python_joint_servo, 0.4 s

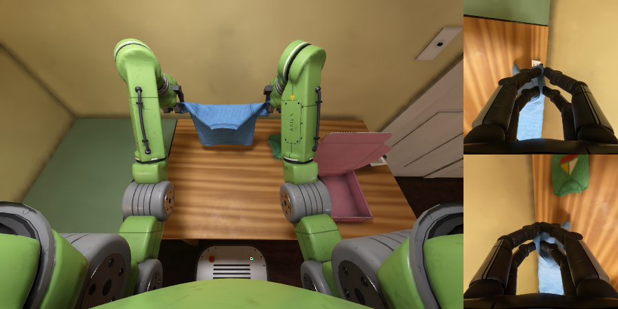R joints -8 -5 82 64 120 141 -50, 588 -147 329, 52 -1 -86, -86 0 -52, 0, tips 18 -5 147, 18 4 147, -18 4 147, -18 -12 146. L joints 0 -6 83 64 55 -142 -125, 588 196 330, 51 0 -86, 86 0 51, 0, tips 19 10 147, 18 -5 147, -18 -7 147, -18 8 147. Torso joints 718. Base. Head 0 57. Camera 103 0 751, 54 0 -84, 0 -100 0
right.servo_j([-0.139, -0.086, 1.423, 1.117, 2.098, 2.467, -0.867])
right.gripper.move(0.000)
right.move_thumb(0.018, -0.005, 0.147)
right.move_index(0.018, 0.004, 0.147)
right.move_middle(-0.018, 0.004, 0.147)
right.move_ring(-0.018, -0.012, 0.146)
left.servo_j([-0.002, -0.101, 1.441, 1.118, 0.964, -2.470, -2.173])
left.gripper.move(0.000)
left.move_thumb(0.019, 0.010, 0.147)
left.move_index(0.018, -0.005, 0.147)
left.move_middle(-0.018, -0.007, 0.147)
left.move_ring(-0.018, 0.008, 0.147)
torso.move(0.718)
base.move(0.000, 0.000, 0.000)
head.move(0.000, 0.998)

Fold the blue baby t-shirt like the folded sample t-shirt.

right.servo_j([-0.139, -0.102, 1.441, 1.107, 2.085, 2.486, -0.880])
right.move_thumb(0.018, 0.024, 0.127)
right.move_index(0.018, -0.035, 0.117)
right.move_middle(-0.018, -0.037, 0.116)
right.move_ring(-0.018, 0.029, 0.119)
left.servo_j([-0.002, -0.126, 1.452, 1.127, 0.969, -2.478, -2.166])
left.move_thumb(0.019, -0.021, 0.128)
left.move_index(0.018, 0.037, 0.116)
left.move_middle(-0.018, 0.034, 0.116)
left.move_ring(-0.018, -0.033, 0.117)
head.move(0.002, 0.998)
